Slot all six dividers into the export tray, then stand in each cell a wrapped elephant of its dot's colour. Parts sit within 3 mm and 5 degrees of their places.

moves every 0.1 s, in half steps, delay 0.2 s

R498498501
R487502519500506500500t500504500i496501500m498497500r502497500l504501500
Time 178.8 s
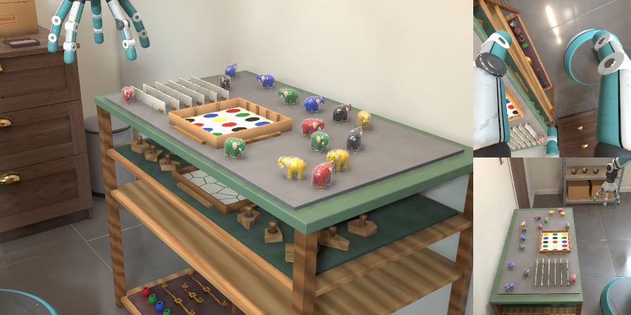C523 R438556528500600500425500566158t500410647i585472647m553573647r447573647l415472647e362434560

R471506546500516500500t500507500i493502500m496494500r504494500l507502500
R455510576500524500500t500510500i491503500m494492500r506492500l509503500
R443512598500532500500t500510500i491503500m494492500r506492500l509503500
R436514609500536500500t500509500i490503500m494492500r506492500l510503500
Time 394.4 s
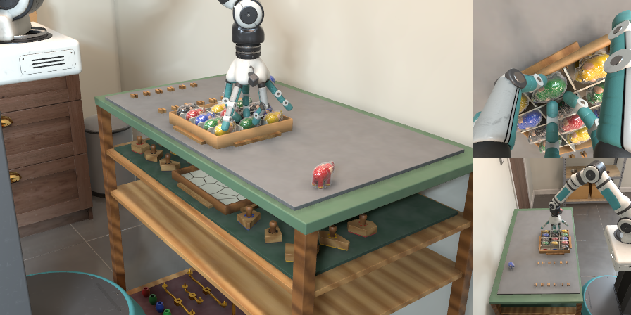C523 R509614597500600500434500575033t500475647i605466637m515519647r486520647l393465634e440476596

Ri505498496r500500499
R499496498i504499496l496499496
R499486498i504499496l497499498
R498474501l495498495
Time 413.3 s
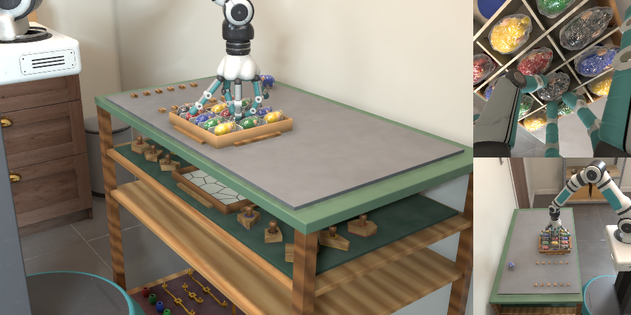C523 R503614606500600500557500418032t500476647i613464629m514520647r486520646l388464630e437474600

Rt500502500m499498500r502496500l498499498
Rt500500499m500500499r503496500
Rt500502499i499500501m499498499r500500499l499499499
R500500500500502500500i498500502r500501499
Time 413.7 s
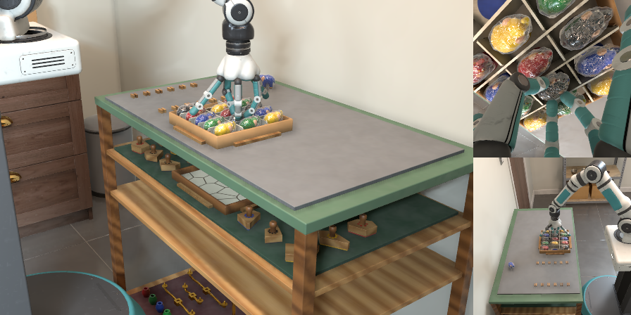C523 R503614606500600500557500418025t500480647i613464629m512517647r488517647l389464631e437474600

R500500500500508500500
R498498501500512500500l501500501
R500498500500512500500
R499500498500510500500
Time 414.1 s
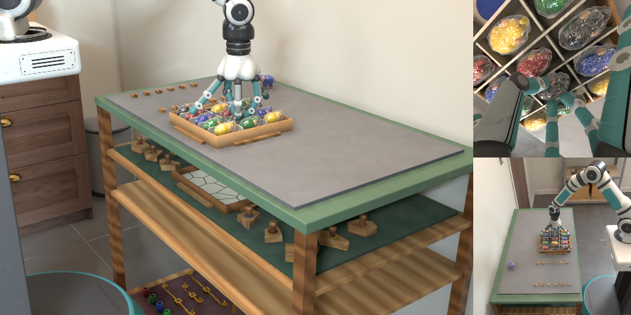C523 R503614606500600500554500416024t500480647i612464630m512517647r488517646l388463630e437474601

R499500498
hold
hold
Rt500501500m500499500
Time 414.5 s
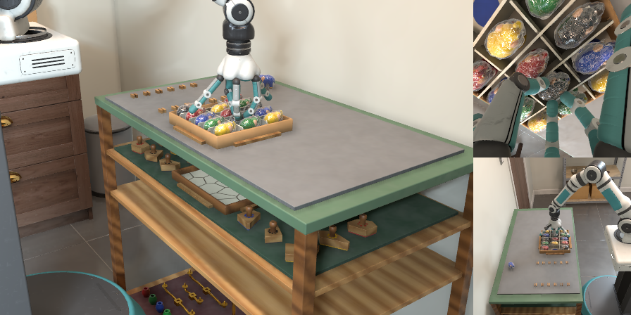C523 R503614606500600500549500413025t500480647i611464631m512517647r488517646l389463631e437474601

Rt500500501m500499500
Rt500499500m500501500
Rm501501500r499501500
Rt500499499r499502500
Rt500498500m501502500r498502500
Rt500497500m502502500
Rr500501500
Ri501500499l499500499
hold
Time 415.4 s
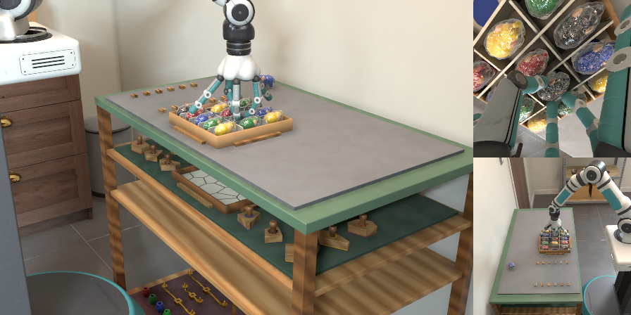C523 R504614606500600500549500413030t500477647i611464631m513519647r486519646l389463631e437474601

R497490500i502500498r500500501
R497476500i503499497l498499498
R499474498l497499497
Rr499500500
Ri503499497
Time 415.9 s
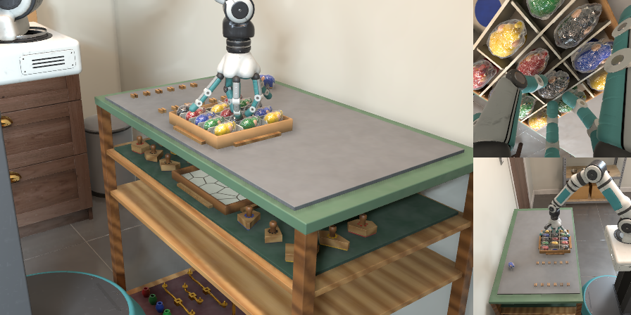C523 R503612606500600500549500413032t500476647i610464632m514520647r486520647l390464632e436473601

hold
hold
R504486529500480500500t500497500m502502500r499502500
R510476560500458500500t500495500m503504500r497504500
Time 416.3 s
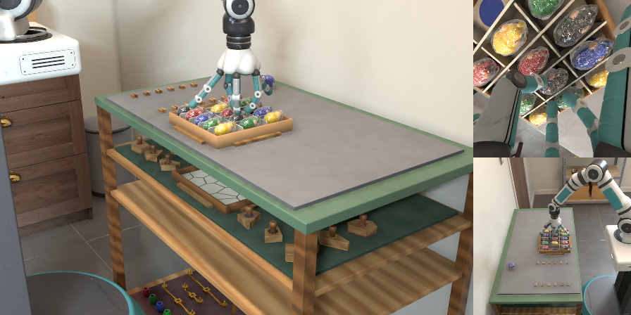C523 R504610606500600500549500413032t500476647i611464631m514520647r486520647l389464631e435472600

R518482590499438498500
R523494608502424499500
R524498615502418499500
R524498615502418499500
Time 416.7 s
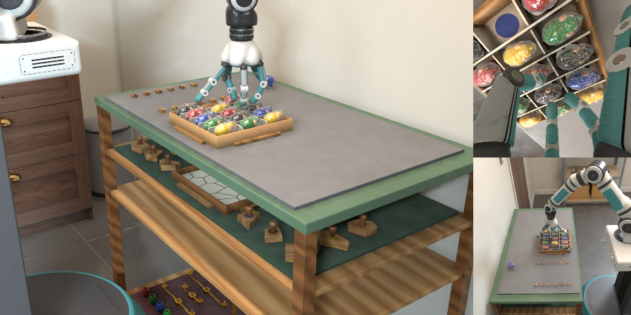C523 R506607618500600500571500430040t500472647i611464631m516523647r484522647l389464631e435472606

R524498615502418499500
R524498615500416497500
R524498615500416497500
R524498615502418499500
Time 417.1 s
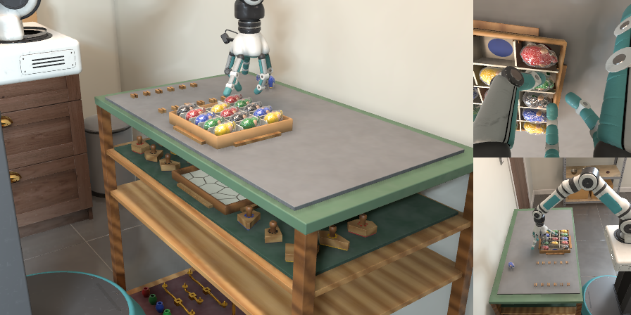C523 R512607644501600500599499485042t500471647i611464631m517524647r483524647l389464631e438478617

R524498615502418499500
R525498614500418497500
R525498614500416497500
R525498614500418497500
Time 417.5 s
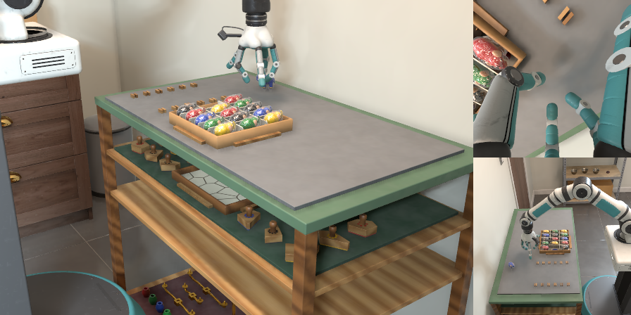C523 R517607670501600501588499547042t500471647i611464631m517524647r483524647l389464631e441488629

R523498608500424497500
R521498599500428497500
R517508580500440497500
R514520562502454499500
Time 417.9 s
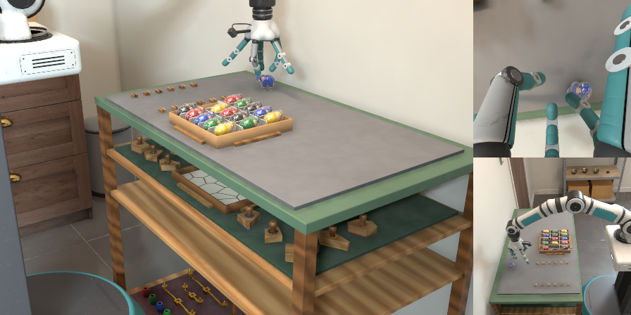C523 R522607692502600501551498586042t500471647i611464631m517524647r483524647l389464631e444504641

R509520537502472499500
hold
R502498499503498497500
hold
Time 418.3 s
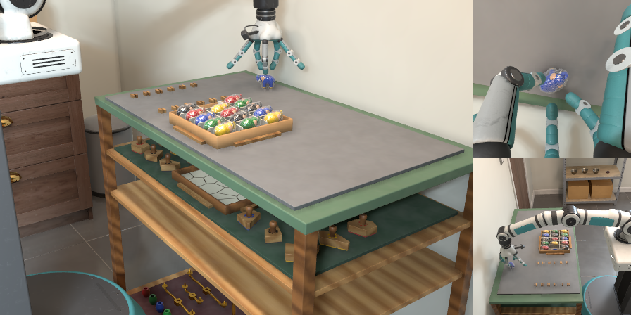C523 R526611709502600501511499599042t500471647i611464631m517524647r483524647l389464631e446523648

hold
hold
hold
hold
R499496496
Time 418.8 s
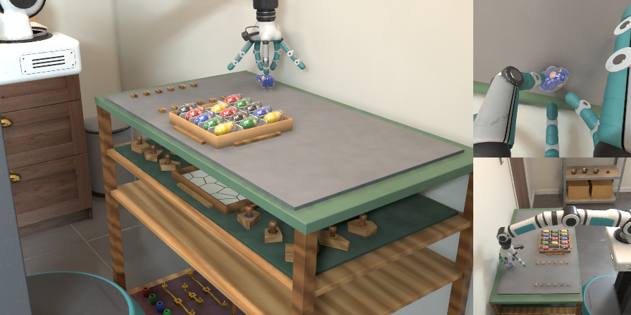C523 R526611710503600502509497600042t500471647i611464631m517524647r483524647l389464631e446522648

hold
hold
R499502496
R500516494500498500500
R502532493500496500500
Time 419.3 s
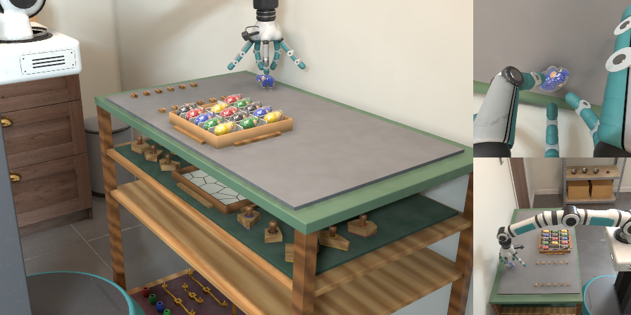C523 R526611710503600502509497600042t500471647i611464631m517524647r483524647l389464631e446521648

R502532493500496500500
R500520497
R497508497
R497500497
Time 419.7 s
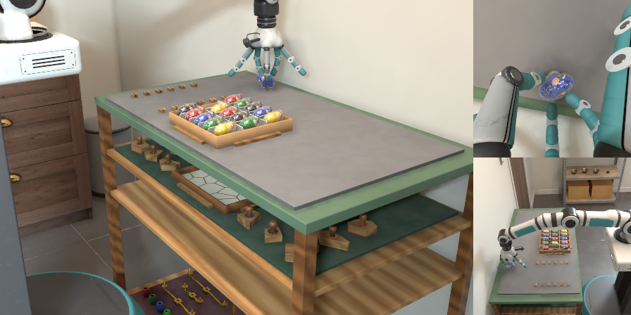C523 R527617709503600502507498600042t500471647i611464631m517524647r483524647l389464631e447525648

hold
hold
Rt500505500i501499498m497496500r502497500
Rt500506500m496495500r504494500
Rt500506500m496495500r506492500
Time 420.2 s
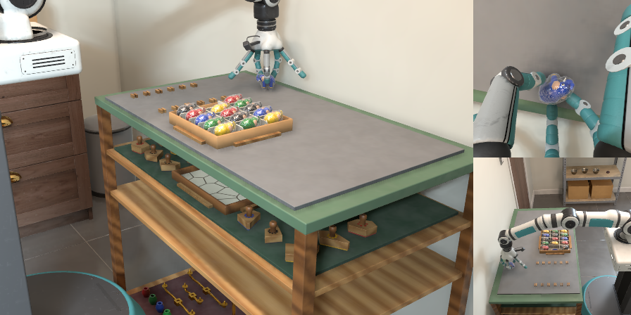C523 R527618709503600502507498600042t500471647i611464631m517524647r483524647l389464631e447526648

Rt500506499i503499497m496494499r504495499
Rt500503499m499498499r501499499
Rt500504498i502500498m499497498r501498498l500501500
Ri501500500l502501501
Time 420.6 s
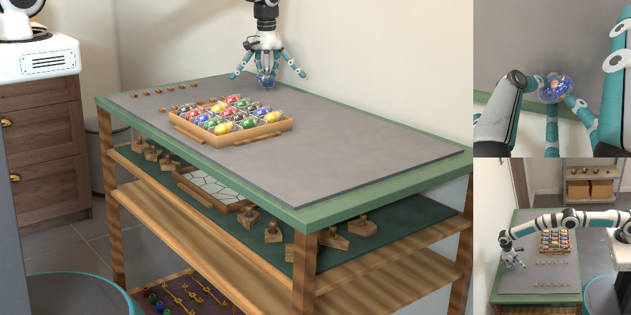C523 R527618709503600502507498600031t500476647i609464633m514519648r487519648l389464631e447526648

Ri500501500l502501502
hold
Ri498501502m499498499l499500499
R500496497i496501503
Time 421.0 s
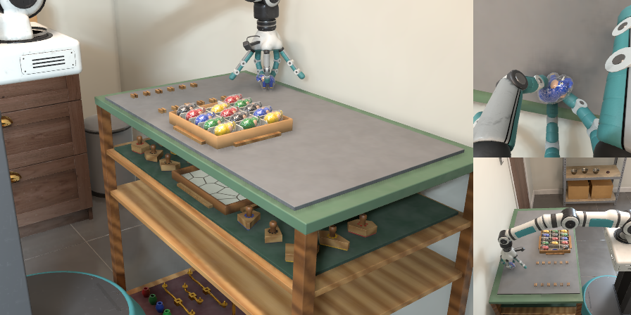C523 R527618709503600502507498600030t500477647i609465633m514519647r486519647l393465634e447526648

R500490497
R499480498i499500501r500497499l502500501
R497464497i498500501l503501502
R497454497i499500501l504501503
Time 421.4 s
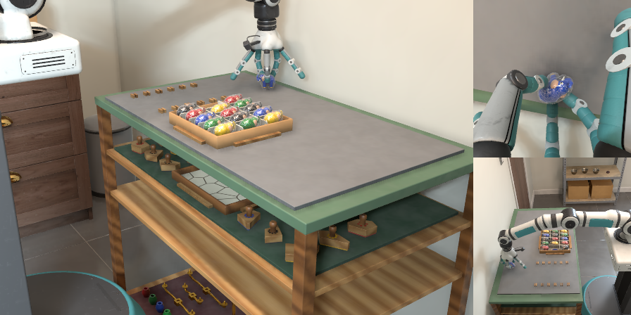C523 R527618709503600502507498600030t500477647i605466636m514519647r486519647l392465634e447526648

R499450496i500500499
R500454497i499500500
R499462496
R497474497
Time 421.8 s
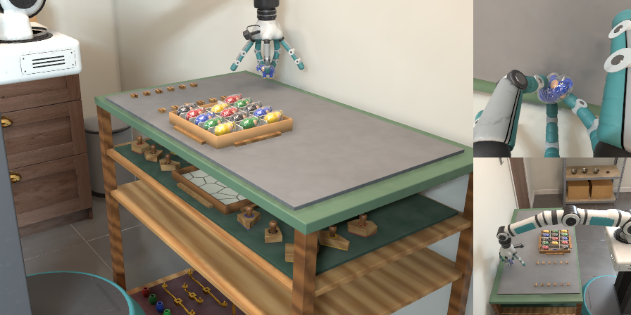C523 R527610709503600502507498600030t500477647i605466636m513519647r486519647l396466636e446520648

hold
hold
hold
R486498475501522502500
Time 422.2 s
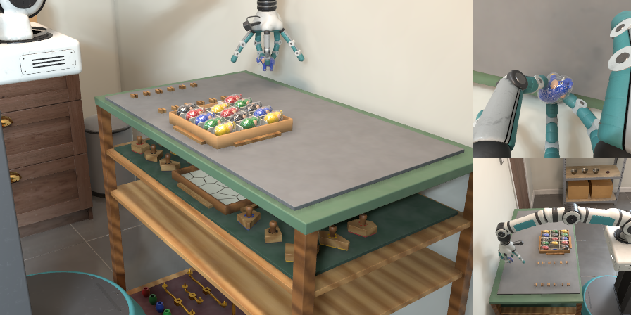C523 R527604709503600502507498600030t500477647i603466637m513519647r486519647l397467637e445518647

R473496452501546502500
R463494434501562502500
R455496425500572503500
R451496417500580503500
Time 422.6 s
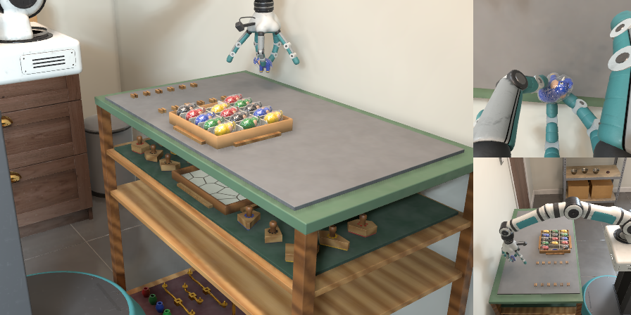C523 R523603702503600502529497596030t500477647i603466637m513519647r486519647l397467637e444509645

R449498409501588504500
R447498406503592503500
R445496404500594503500
R445496404500594503500
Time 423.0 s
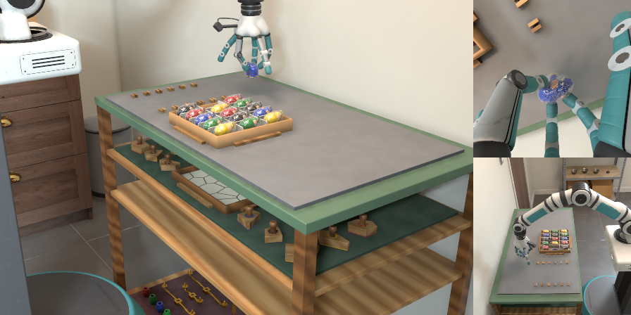C523 R513603684502600502580497560030t500477647i603466637m513519647r486519647l397467637e439490636

R445498404500594503500
R445498404500594503500
R445498404500594503500
R445498407500594503500
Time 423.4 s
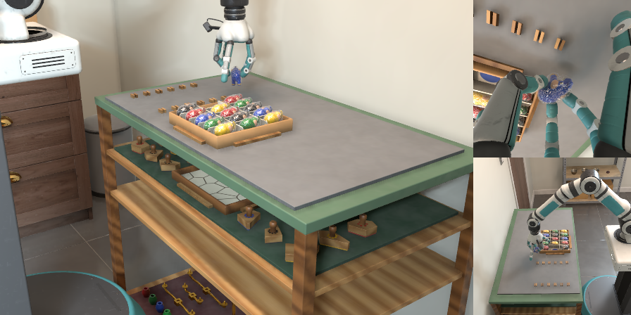C523 R501603663502600501600498492030t500477647i603466637m513519647r486519647l397467637e432476626

R445496407500594503500
R449504412500588503500
R458524425498574501500
R469542447498552501500
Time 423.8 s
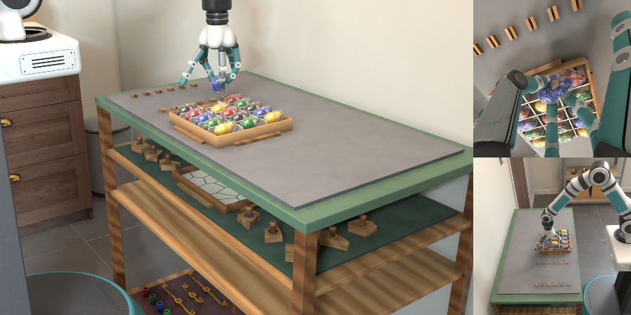C523 R489603643501600501570500429030t500477647i603466637m513519647r486519647l397467637e425467616

R485552474498526501500
R496546493
R499524498
hold
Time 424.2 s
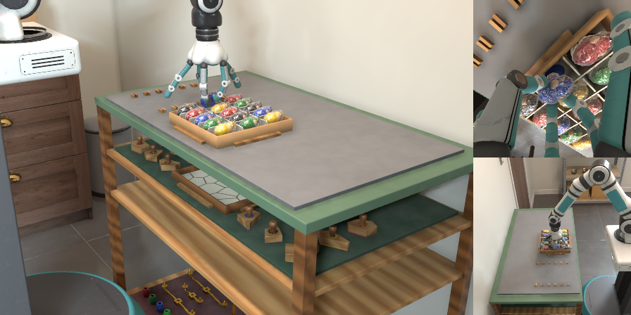C523 R483612634500600500543500410030t500477647i603466637m513519647r486519647l397467637e426467613

hold
hold
hold
hold
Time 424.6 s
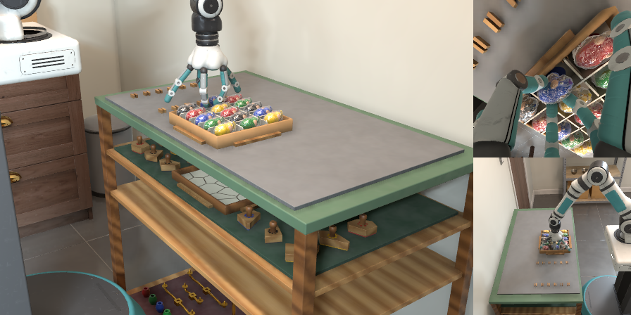C523 R483614634500600500544500410030t500477647i603466637m513519647r486519647l397467637e428468614

R498500501
hold
R500498500
hold
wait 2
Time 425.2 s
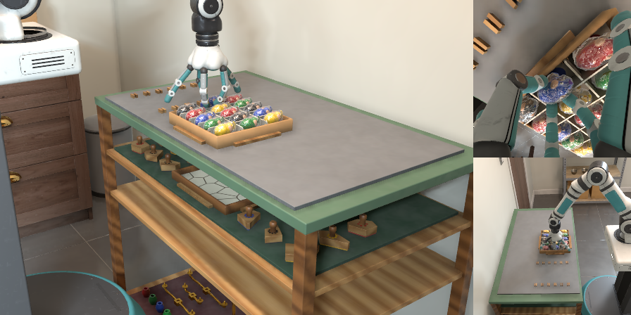C523 R483614634500600500544500410030t500477647i603466637m513519647r486519647l397467637e428468614

hold
Rm500499500
Rt500501499r500499500
Rt500499500m500500499r500501500
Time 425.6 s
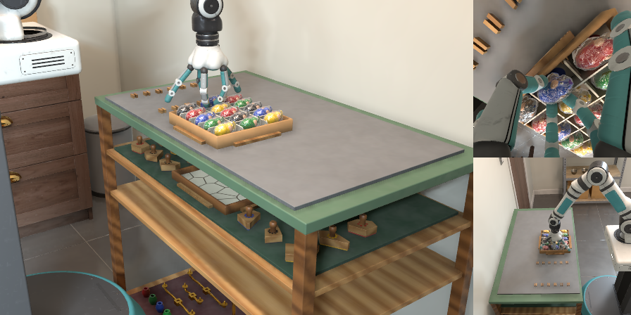C523 R484614634500600500544500410030t500477647i603466637m513519647r486519647l397467637e428468614

Rm500500499
Rt500499500m501501500r499501500
Rt500499500r499501500
Rt500498500i503499498l497499497
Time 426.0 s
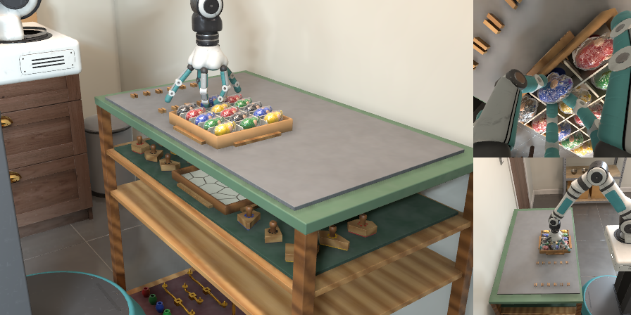C523 R484614634500600500544500410032t500476647i603466637m513519647r486520647l397467637e428468614

Rt500499500i506498495m501501500l494498495
R499496498i507498495l493497494
R499486498i506498495l494498495
R499474498i504499497l496499497
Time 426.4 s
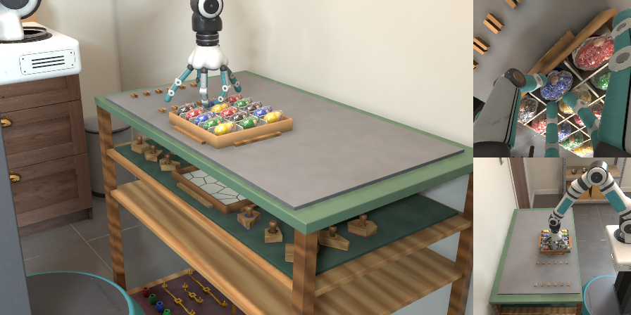C523 R484614634500600500544500410035t500474647i606465635m514520647r485521647l394466635e428468614

R499478498l497499498
Ri503499497
R499498498i502500498
Ri501500499
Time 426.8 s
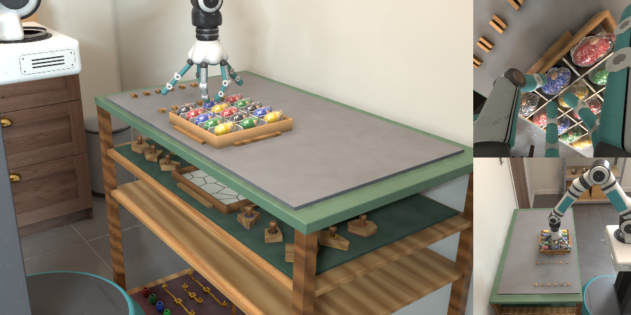C523 R484610634500600500544500410035t500474647i611464631m515521647r485521647l387463629e426467613

R498496501t500500499i502500498l499500499
R498480515500496500500t500497499m503503500r498503499
R496462535500492500500t500493500m505506500r496506500
R493458565500486500500t500490500m506508500r494508500l498499498
R492466594500480500500t500489500m507509500r493510500
